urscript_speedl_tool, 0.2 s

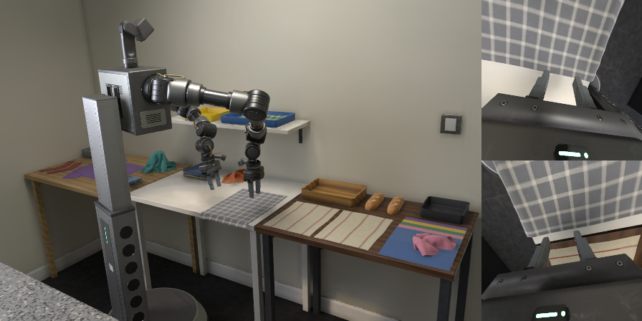R 26 734 1911, 0 100 0, 56 0 83, 46. L -167 736 2044, 19 97 -13, -56 0 -83, 46. Base. Camera 1645, -2 29 96, 100 6 0

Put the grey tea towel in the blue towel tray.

speedl(in_tool([-0.004, -0.007, 0.142, 0.00, 0.00, 0.00]), a=5) # right
rq_move(148) # right
speedl(in_tool([-0.032, 0.012, 0.137, 0.00, 0.00, 0.00]), a=5) # left
rq_move(149) # left
set_base([0.000, 0.000, 0.00])
